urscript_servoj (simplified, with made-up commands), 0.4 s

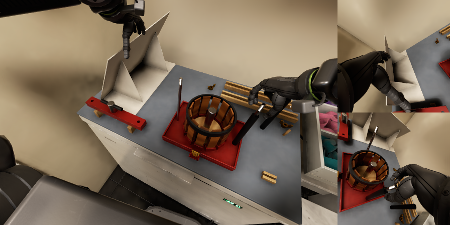R joints 129 57 -119 131 84 -51 42, 440 -132 234, 0 0 -100, 82 58 0, 37, tips 13 15 105, 20 64 105, 5 64 106, -8 34 56, -18 33 50. L joints 136 59 -117 117 83 -73 63, 503 241 313, 2 1 -100, -100 -9 -2, 81, tips 13 26 94, 18 -104 94, 4 -105 96, -11 -105 92, -24 -101 75. Torso joints 733. Base. Head 17 52. Camera 125 22 546, 58 18 -79, 29 -96 0
right: servoj([2.2498, 0.9895, -2.0827, 2.2779, 1.4676, -0.8824, 0.7359])
right: rq_move(139)
right: set_thumb([0.013, 0.015, 0.105])
right: set_index([0.020, 0.064, 0.105])
right: set_middle([0.005, 0.064, 0.106])
right: set_ring([-0.008, 0.034, 0.056])
right: set_little([-0.018, 0.033, 0.050])
left: servoj([2.3792, 1.0279, -2.0446, 2.0433, 1.4443, -1.2776, 1.0920])
left: rq_move(0)
left: set_thumb([0.013, 0.026, 0.094])
left: set_index([0.018, -0.104, 0.094])
left: set_middle([0.004, -0.105, 0.096])
left: set_ring([-0.011, -0.105, 0.092])
left: set_little([-0.024, -0.101, 0.075])
set_torso([0.733])
set_base([0.000, 0.000, 0.0000])
set_head([0.2990, 0.9133])

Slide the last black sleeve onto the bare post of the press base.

right: servoj([2.3145, 1.0329, -2.0395, 2.1103, 1.6784, -0.9700, 0.4560])
right: set_thumb([0.013, 0.014, 0.105])
right: set_middle([0.005, 0.064, 0.105])
right: set_ring([-0.008, 0.033, 0.055])
right: set_little([-0.017, 0.033, 0.050])
left: servoj([2.3768, 1.0272, -2.0459, 2.0431, 1.4419, -1.2753, 1.0933])
left: set_thumb([0.013, 0.027, 0.094])
set_torso([0.734])
set_base([0.000, 0.000, 0.0003])
set_head([0.2971, 0.9133])
